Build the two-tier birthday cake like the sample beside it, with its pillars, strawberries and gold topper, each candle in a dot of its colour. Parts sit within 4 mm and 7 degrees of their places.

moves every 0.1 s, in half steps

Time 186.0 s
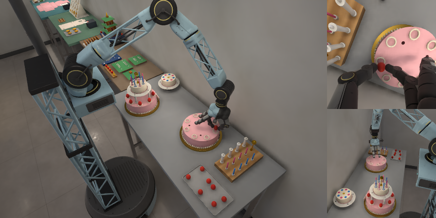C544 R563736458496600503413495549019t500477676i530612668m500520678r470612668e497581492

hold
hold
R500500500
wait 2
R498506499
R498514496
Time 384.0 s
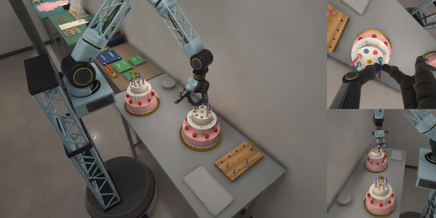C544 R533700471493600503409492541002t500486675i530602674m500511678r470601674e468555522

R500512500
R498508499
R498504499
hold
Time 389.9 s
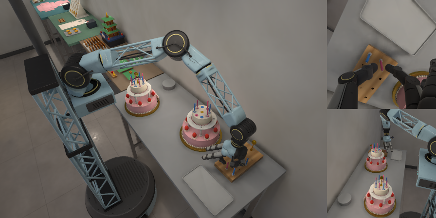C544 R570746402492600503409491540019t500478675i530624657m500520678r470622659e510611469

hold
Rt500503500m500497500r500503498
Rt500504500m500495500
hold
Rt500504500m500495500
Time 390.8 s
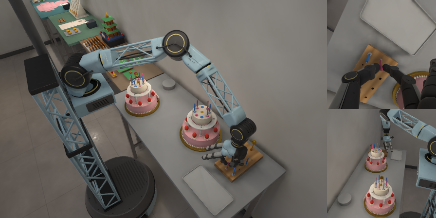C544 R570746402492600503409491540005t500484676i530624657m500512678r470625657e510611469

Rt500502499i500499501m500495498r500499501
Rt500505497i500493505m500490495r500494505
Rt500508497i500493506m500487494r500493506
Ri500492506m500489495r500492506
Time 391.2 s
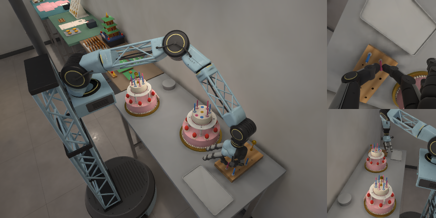C544 R570746402492600503409491540002t500485675i530618662m500510677r470619662e510611469

R500492500i500492506m500489495r500492506
R500476500i500492506r500492506
R494452508i500492505r500492505
R484432523500502500500i500492505r500492505
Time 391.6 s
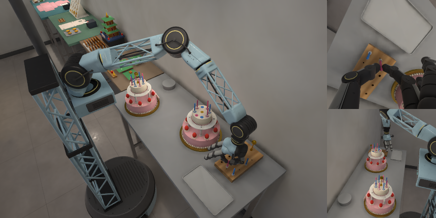C544 R570739403492600503409492541002t500485675i530608669m500510677r470609669e509608470

R476420544i500492505r500492505
R465418564500502500500i500492505r500492505
R458418574i500492504r500492504e464410566
R452420577500504503500t500507497r500493503e458410566
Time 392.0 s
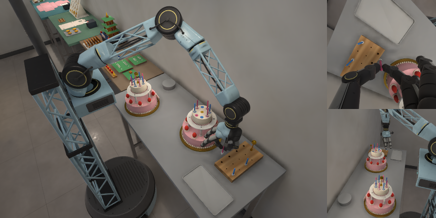C544 R563723416493600503409493542002t500485675i530599675m500510677r470599674e504591482

R453424580500504503500i500496502r500494503
R453428583500504503500i500497501
R452430584
R449430585500504503500
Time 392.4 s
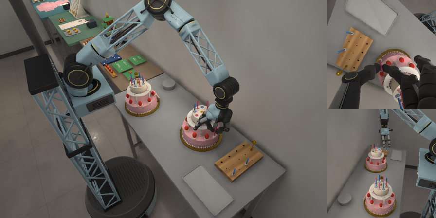C544 R553709432493600504411492544002t500485675i530595676m500510677r470595676e493574496

R449434587
R449436587502504501500
R449440592502504501500
R447444591499504502500
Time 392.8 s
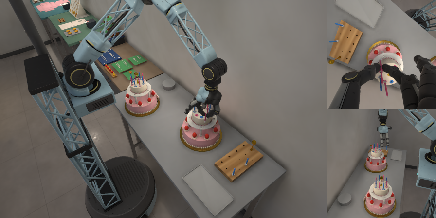C544 R542696450494600504412492547002t500485675i530595676m500510677r470595677e480560508

R449462587
R456484575500502503500
R471504551
R487516523502502501500
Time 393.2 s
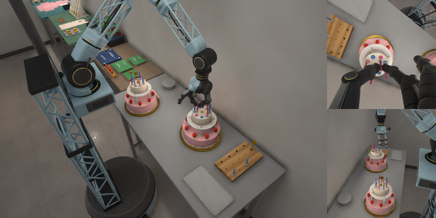C544 R535693462493600504413492548002t500485675i530595676m500510677r470595677e469554518

R497518508e504504498
Re505502494
hold
hold
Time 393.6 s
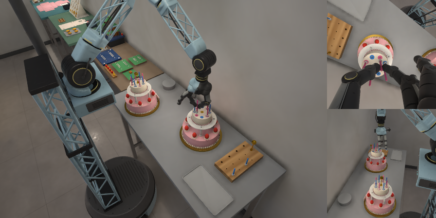C544 R535695463493600504413492548002t500485675i530595676m500510677r470595677e470554518

hold
hold
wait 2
R500502500
R500506500
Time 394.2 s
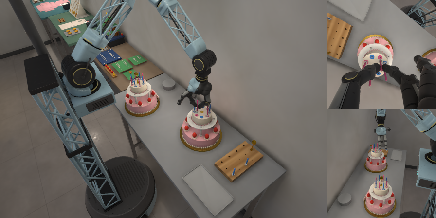C544 R535696463493600504413492548002t500485675i530595676m500510677r470595677e470554518

R498510499
R498510499
R499510502
R499510502
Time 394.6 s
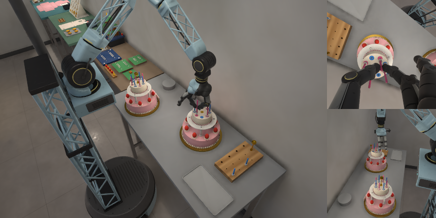C544 R534698463493600504413492548002t500485675i530595676m500510677r470595677e471555518

R500510500
R500510500
R500510500
R500510500
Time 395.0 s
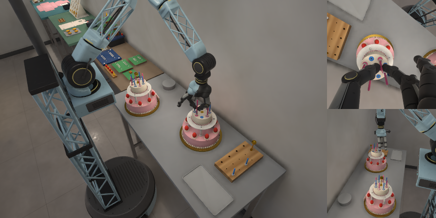C544 R534700463493600504413492548002t500485675i530595676m500510677r470595677e472556518

R500510500
R500510500
hold
hold
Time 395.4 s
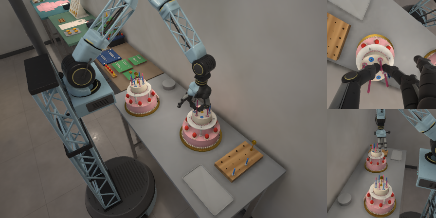C544 R534701463493600504413492548002t500485675i530595676m500510677r470595677e473557518

hold
hold
hold
R500502500
hold
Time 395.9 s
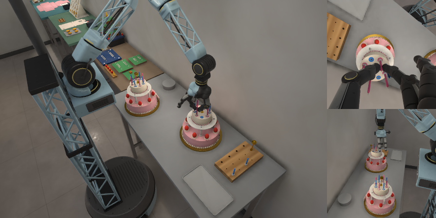C544 R534702463493600504413492548002t500485675i530595676m500510677r470595677e473557518

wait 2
Rt500504499m500494498
Rt500501500m500499500
Rt500499500m500501500
hold
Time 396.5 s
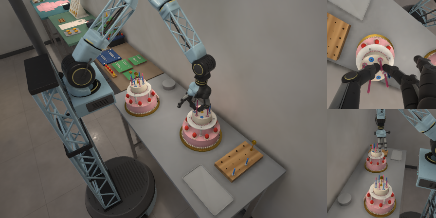C544 R534702463493600504413492548005t500484675i530595676m500512678r470595677e473557518

R500500500t500499499m500500499
Rt500498500m500501500
Rt500494500i500502499m500505500r500502499
Rt500493500i500515492m500508500r500516492
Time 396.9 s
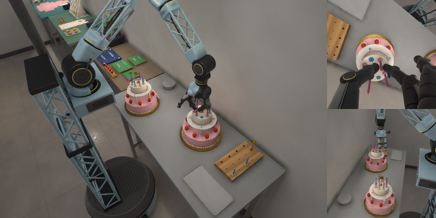C544 R534702463493600504413492548008t500482675i530595676m500514678r470595676e473557518

Rt500495500i500517491m500506500r500520488
Rt500498501i500516490r500520487
Ri500515490r500511491
Ri500512491r500510492
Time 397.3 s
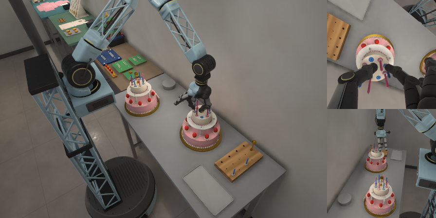C544 R534702463493600504413492548019t500477676i530619662m500520678r470616664e473557518

R500490500i500509493r500509492
R500474500r500508493
R500460490500502500500i500504496r500505496
R500456474500506500500i500502498r500504496
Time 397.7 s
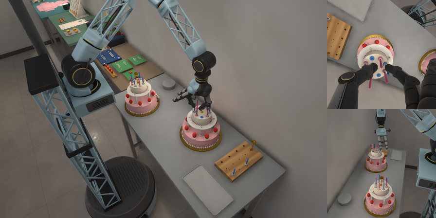C544 R534696462493600504413492549019t500478676i530623659m500520678r470623658e471555517

R505468445500514500500i500502498r500502498
R511492415499524502500
R520516394499532502500
R526530389500534500500
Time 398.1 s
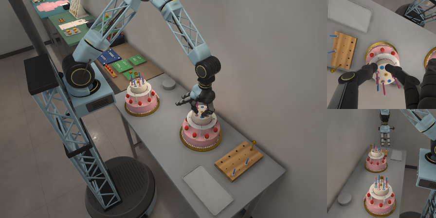C544 R537695445493600505423492563019t500478676i530623659m500520678r470625657e476557511

R532538391501532498500i500503497
R536540396500532500500
R543544399500534500500
R551546405498534499500
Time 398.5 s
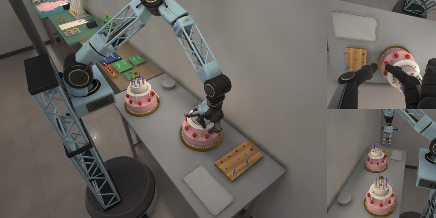C544 R544702427494600507438491578019t500478676i530622659m500520678r470625657e490569499

R557548408500532497500e555570429
R564550415500532497500e551572428
R568552419498532499500
R574556428498532499500
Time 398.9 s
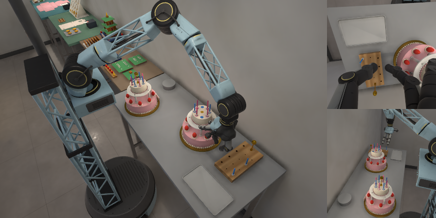C544 R558714407495600508459491591019t500478676i530622659m500520678r470625657e501585485

R577558434500530497500
R579560438500528497500
R573560445500524497500
R561556461498520496500
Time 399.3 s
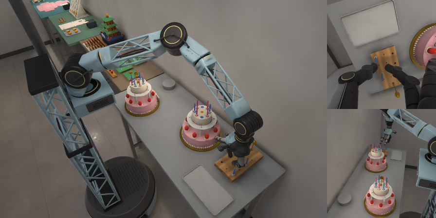C544 R573726395496600509477491597019t500478676i530622659m500520678r470625657e508604471

R540546478498514496500
R520532490
R507520498
hold
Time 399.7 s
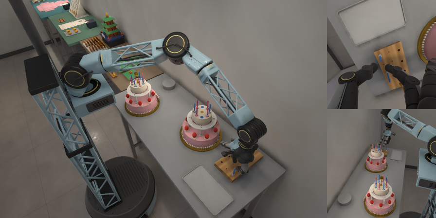C544 R577732393498600508481492598019t500478676i530622659m500520678r470625657e510613466

R500500503
hold
hold
hold
R499512502
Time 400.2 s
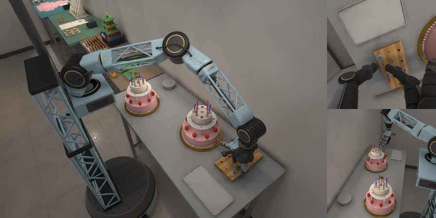C544 R577732393498600508481492598019t500478676i530622659m500520678r470625657e510612467

R499526502
R499542502
R500550500
R497548500
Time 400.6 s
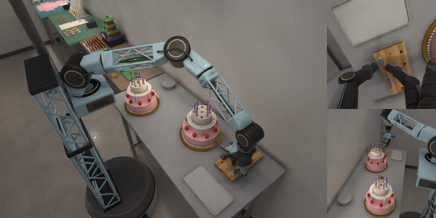C544 R577741393498600508481492598019t500478676i530622659m500520678r470625657e511617466

R500536500
R500524500
R500514500
hold
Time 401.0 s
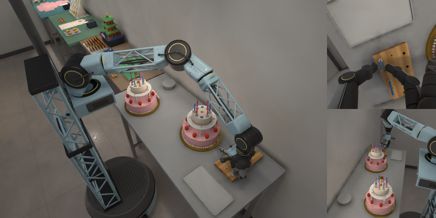C544 R577745393498600508481492598019t500478676i530622659m500520678r470625657e511621465

hold
hold
R500500500
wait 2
Rt500504500i500502498m500497500
Rt500505500m500496500
Rt500505500m500496500
Rt500505500i500503497m500496500
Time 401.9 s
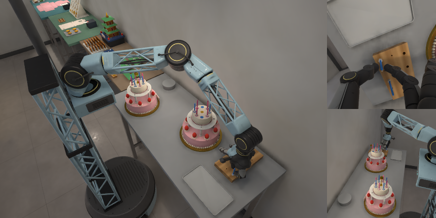C544 R577745393498600508481492598012t500482676i530621660m500516678r470625657e511621465

Rt500505500m500496500
Rt500505500m500496500
Rt500505500m500496500
Rt500501499m500498499
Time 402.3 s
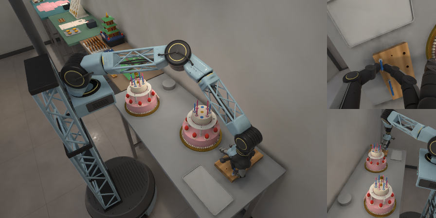C544 R577745393498600508481492598004t500486676i530621661m500513678r470625657e511621465

Rt500504498i500502498m500493497r500496503
Rt500507496i500498502m500488494r500493506
R500492500t500508496i500494505m500487494r500493506
R500476500t500508497i500492506m500488495r500492506
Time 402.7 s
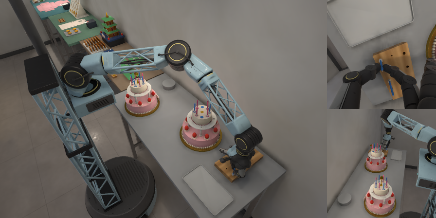C544 R577745393498600508481492598002t500487675i530618663m500512677r470619662e511621465

R498450506i500492506r500492506
R492422517i500494504r500492506e490436523
R484406533i500495503r500492505
R473404550i500496503r500492505
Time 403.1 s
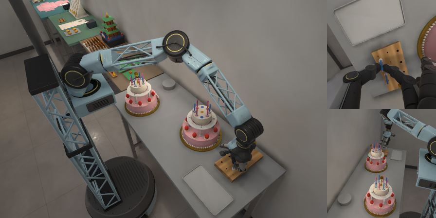C544 R576734395499600508481492598002t500487675i530610669m500512677r470611668e510610469

R465410564i500495503r500492505
R462416572r500492505
R461420576i500499500
R458426579i500498501r500497501
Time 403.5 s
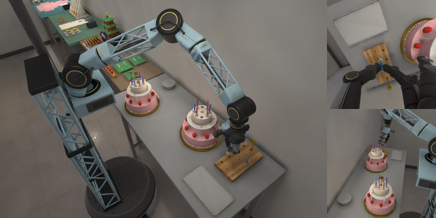C544 R568715410500600508481492598002t500487675i530604672m500512677r470600675e504592484

R457430581i500497502r500499500
R455434584i500496502r500499500
R455436587r500497501
R454440588
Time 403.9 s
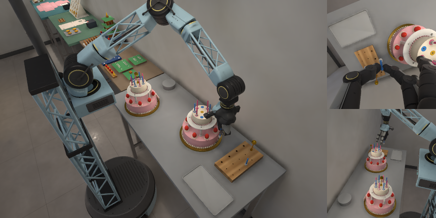C544 R559701426500600508481492598002t500487675i530600674m500512677r470598675e494578499

R453446590i500498501r500497501
R450450593
R450460596
R449470597e435450561
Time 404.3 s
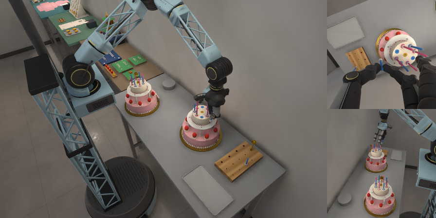C544 R549691445500600508481492598002t500487675i530599675m500512677r470595676e481566514

R455492587
R464518566
R480534538
R492532517
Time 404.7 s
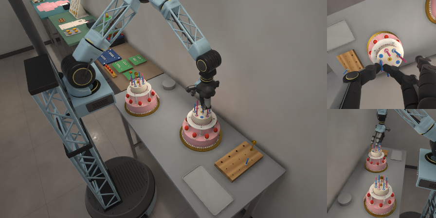C544 R542692458499600508481492598002t500487675i530599675m500512677r470595676e474562522

R499520504
hold
hold
hold
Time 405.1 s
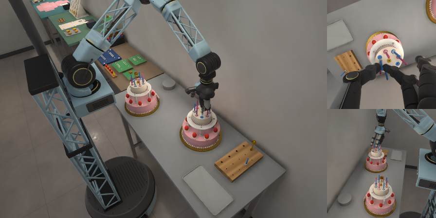C544 R542696459499600508481492598002t500487675i530598675m500512677r470595676e475563522

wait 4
R498502499
R498506496
R498508496
R498510499
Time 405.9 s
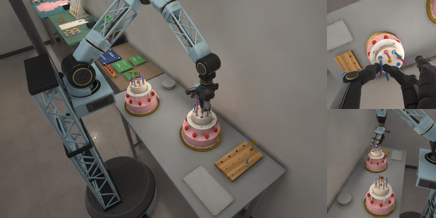C544 R542696459499600508481492598002t500487675i530598675m500512677r470595676e475564522

R498510499
R497510500
R500510500
R500510500
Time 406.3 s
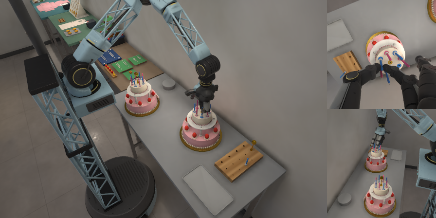C544 R541699458498600508481492598002t500487675i530598675m500512677r470595676e476565522

R500510500
R499508502
R499508502
R500510500
